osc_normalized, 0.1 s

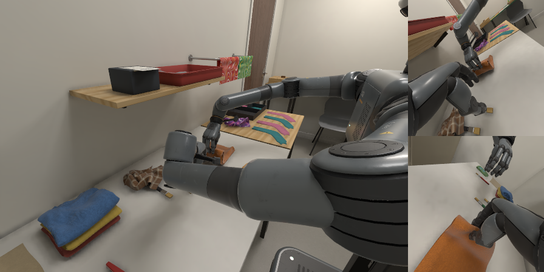R 625 1 863, 0 7 -100, -6 100 7, 4, tips 15 29 123, 24 49 124, 6 50 126, -13 49 121. L 549 239 940, 10 -24 -97, -36 90 -26, 54, tips 16 -12 123, 27 -82 124, 6 -82 124, -16 -82 121. Base. Camera 263 689 1317, 46 -77 -43, -85 -52 2

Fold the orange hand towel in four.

[0.005, -0.059, 0.025, 0.045, 0.000, 0.000, 0.99, 0.000, 0.000, 0.000, 0.000, 0.000, 0.000, 0.000, 0.000, 0.000, 0.000, 0.000, 0.000, 0.000, 0.000, 0.000, 0.000, 0.000, 0.000, -0.14, 0.000, 0.000, 0.000, 0.000, 0.000, 0.000, 0.000, 0.000, 0.000, 0.000, 0.000, 0.000, 0.000, 0.000, 0.000]
